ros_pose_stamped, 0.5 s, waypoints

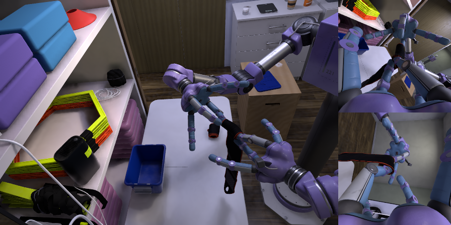R 721 -87 568, 0 98 -18, 72 12 69, 24, tips 0 -22 179, 146 0 158, 0 22 179, -146 0 157. L 704 -9 532, 0 -99 -14, 0 -14 99, 0, tips 0 9 183, 115 0 177, 3 -10 184, -116 0 177. Camera 1078 303 1140, -30 -66 -69, -83 54 -15
right_pose: {position: {x: 0.7210, y: -0.0867, z: 0.5680}, orientation: {x: -0.299, y: -0.706, z: -0.591, w: 0.249}}
right_gripper: {position: 0.0242}
right_thumb: {thumb_x: 0.0000, thumb_y: -0.0221, thumb_z: 0.1794}
right_index: {index_x: 0.1455, index_y: 0.0001, index_z: 0.1577}
right_middle: {middle_x: -0.0001, middle_y: 0.0218, middle_z: 0.1787}
right_ring: {ring_x: -0.1462, ring_y: -0.0002, ring_z: 0.1574}
left_pose: {position: {x: 0.7042, y: -0.0091, z: 0.5319}, orientation: {x: 0.756, y: 0.000, z: 0.002, w: 0.655}}
left_gripper: {position: 0.0000}
left_thumb: {thumb_x: 0.0000, thumb_y: 0.0085, thumb_z: 0.1827}
left_index: {index_x: 0.1154, index_y: -0.0002, index_z: 0.1771}
left_middle: {middle_x: 0.0034, middle_y: -0.0100, middle_z: 0.1837}
left_ring: {ring_x: -0.1155, ring_y: -0.0004, ring_z: 0.1768}

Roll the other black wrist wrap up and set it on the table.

right_pose: {position: {x: 0.6994, y: -0.0870, z: 0.5740}, orientation: {x: 0.075, y: -0.749, z: -0.655, w: -0.064}}
right_gripper: {position: 0.0241}
right_thumb: {thumb_x: 0.0000, thumb_y: -0.0217, thumb_z: 0.1794}
right_index: {index_x: 0.1458, index_y: 0.0001, index_z: 0.1574}
right_middle: {middle_x: -0.0001, middle_y: 0.0221, middle_z: 0.1785}
right_ring: {ring_x: -0.1455, ring_y: -0.0002, ring_z: 0.1576}
left_pose: {position: {x: 0.7047, y: -0.0091, z: 0.5319}, orientation: {x: 0.757, y: -0.001, z: 0.003, w: 0.654}}
left_thumb: {thumb_x: 0.0000, thumb_y: -0.0053, thumb_z: 0.1757}
left_index: {index_x: 0.1150, index_y: -0.0002, index_z: 0.1772}
left_middle: {middle_x: 0.0003, middle_y: 0.0097, middle_z: 0.1742}
left_ring: {ring_x: -0.1162, ring_y: -0.0003, ring_z: 0.1769}
